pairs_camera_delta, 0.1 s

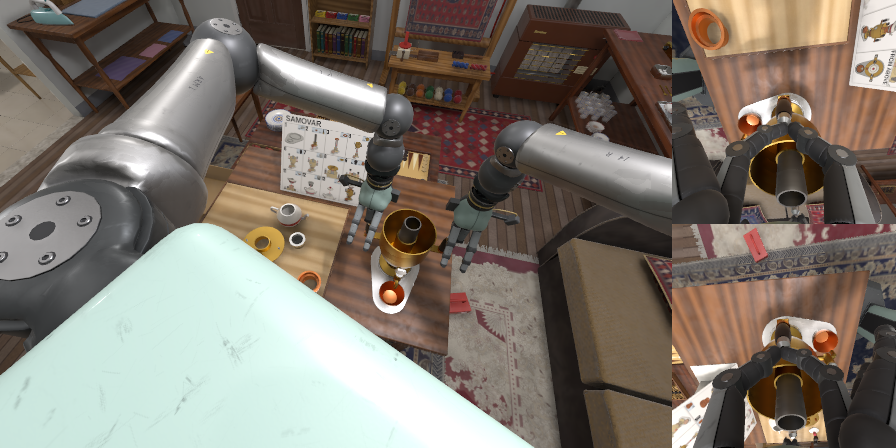R 313 28 707, -1 53 85, -27 81 -51, 0, tips 0 -11 144, 23 98 133, 0 3 144, -23 96 135. L 99 -21 737, 0 53 85, 43 -77 48, 0, tips 0 13 144, 23 -102 129, 0 -2 144, -23 -102 129. Base. Head 35 58. Camera 872, 0 -53 -85

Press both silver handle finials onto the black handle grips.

R: position x=-1 y=-6 z=-9 rotation rx=+0.0 ry=+0.0 rz=+0.1 grip=+1 thumb thumb_x=+0 thumb_y=+4 thumb_z=-2 index index_x=+0 index_y=-2 index_z=+2 middle middle_x=+0 middle_y=-5 middle_z=-2 ring ring_x=+0 ring_y=+3 ring_z=-2 | L: position x=+0 y=-5 z=-9 rotation rx=+0.0 ry=+0.1 rz=+0.0 thumb thumb_x=+0 thumb_y=-7 thumb_z=-3 index index_x=+0 index_y=+3 index_z=+3 middle middle_x=+0 middle_y=+6 middle_z=-3 ring ring_x=+0 ring_y=+5 ring_z=+4 | base forward=+0 left=+0 turn_left=+0.0
